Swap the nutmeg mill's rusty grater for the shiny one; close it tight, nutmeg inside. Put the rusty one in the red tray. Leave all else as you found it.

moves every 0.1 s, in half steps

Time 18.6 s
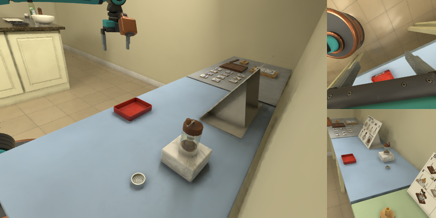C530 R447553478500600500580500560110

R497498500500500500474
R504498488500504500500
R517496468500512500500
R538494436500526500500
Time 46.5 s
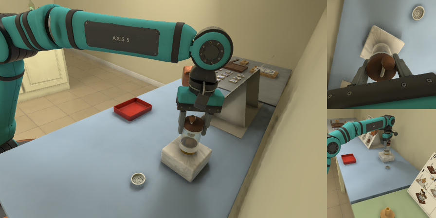C530 R528575349500600500400500498055

R498496500
hold
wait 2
R498476500
R498456502
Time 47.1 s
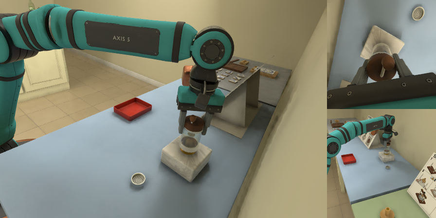C530 R528575349500600500400500498055

R504442506
R512440512
R537458529
R561482547
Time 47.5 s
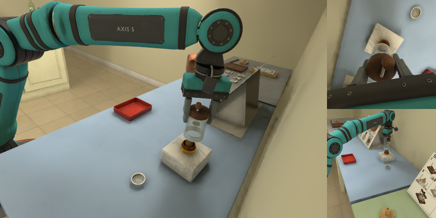C530 R532566352500600500400500498055

R587514568
R600540580
R596568576
R583590566
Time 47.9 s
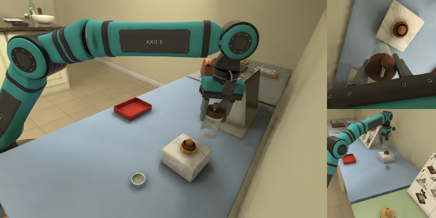C530 R547573363499600500400499498055

R555602545
R531602529
R512582512
R502560506
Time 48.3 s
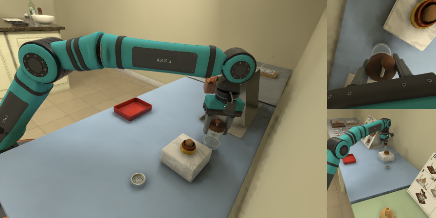C530 R553589368500600500400500498055

R498532502
R498514502500500500523
hold
hold
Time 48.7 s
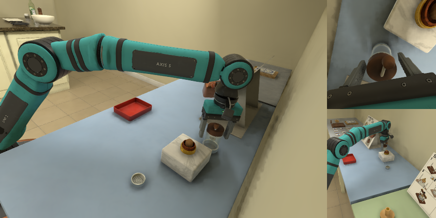C530 R553592368500600500400500498078

R498498500
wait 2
R498476500
R498452500
R498414500
